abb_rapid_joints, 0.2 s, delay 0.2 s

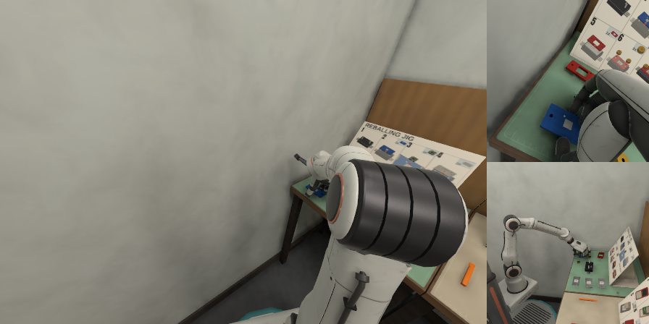R joints 28 7 115 -47 32 65, 568 -316 1, 16 5 -99, 37 -93 2, 30, tips 23 31 156, 23 102 157, 9 62 105, -14 57 94, -30 55 85. Torso joints 305. Base. Camera 28 140 589, 82 -14 -56, -17 -99 0
MoveAbsJ [28.2,7.0,115.3,-47.1,31.9,65.2], vmax, fine, tool0;
g_MoveTo 29.7;
Set_thumb [23.3,30.8,155.8];
Set_index [23.1,101.9,157.0];
Set_middle [8.7,61.9,105.4];
Set_ring [-14.4,56.8,93.6];
Set_little [-30.4,55.1,85.2];
Set_torso [304.9];
Set_base [0.0,0.0,0.0];

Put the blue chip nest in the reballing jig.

MoveAbsJ [28.1,7.5,115.9,-48.5,30.9,67.4], vmax, fine, tool0;
g_MoveTo 29.1;
Set_thumb [23.2,31.0,155.9];
Set_index [23.0,101.9,156.9];
Set_middle [8.7,61.9,105.3];
Set_ring [-14.6,57.1,93.5];
Set_little [-29.9,55.1,85.2];
Set_base [0.1,0.0,0.0];
